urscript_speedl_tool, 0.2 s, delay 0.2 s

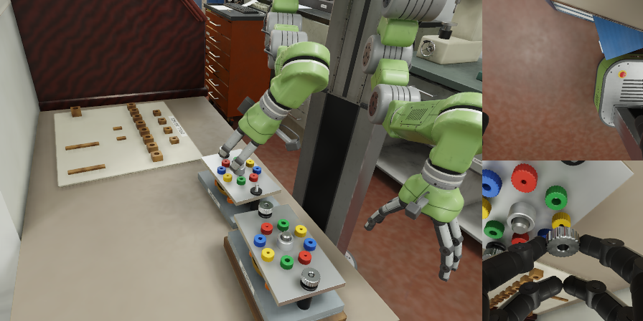R 7 382 621, -46 86 20, -40 1 -92, 22, tips 18 -19 147, 18 20 147, -18 8 143, -18 -8 143. L 351 447 448, 0 100 0, -64 0 77, 126, tips 18 74 147, 18 -74 147, -18 -74 147, -18 74 147. Base. Camera 520, 4 53 84, 100 -7 0

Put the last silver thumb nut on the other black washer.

speedl(in_tool([0.062, 0.010, 0.007, 0.00, 0.00, 0.00]), a=5) # right
rq_move(240) # right
set_thumb([0.000, 0.000, 0.000]) # right
set_index([0.000, 0.000, 0.000]) # right
set_middle([0.000, 0.000, 0.000]) # right
set_ring([0.000, 0.000, 0.000]) # right
speedl(in_tool([0.000, 0.000, 0.000, 0.00, 0.00, 0.00]), a=5) # left
rq_move(0) # left
set_thumb([0.000, 0.000, 0.000]) # left
set_index([0.000, 0.000, 0.000]) # left
set_middle([0.000, 0.000, 0.000]) # left
set_ring([0.000, 0.000, 0.000]) # left
set_base([0.000, 0.000, 0.00])
